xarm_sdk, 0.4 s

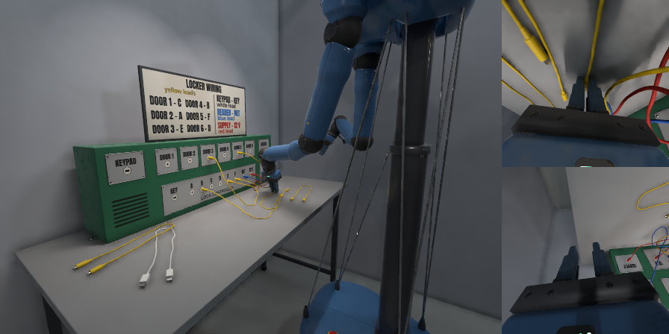R 353 -449 987, 46 7 -88, -15 99 0, 29. L 473 -46 817, -2 -39 -92, 100 -4 0, 11. Base. Camera -135 1027 1157, 57 -80 -17, -81 -58 -2
right.set_servo_cartesian([352.5, -448.9, 987.1, 179.9, 28.0, -171.7])
right.set_gripper_position(258)
left.set_servo_cartesian([473.2, -45.5, 816.5, 179.9, 23.1, 87.5])
left.set_gripper_position(95)
base.move(0.0, 0.0, 0.0)

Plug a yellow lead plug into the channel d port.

right.set_servo_cartesian([353.4, -448.9, 987.1, 179.8, 27.9, -171.7])
left.set_servo_cartesian([473.4, -41.5, 828.2, 180.0, 23.1, 87.5])
left.set_gripper_position(1)
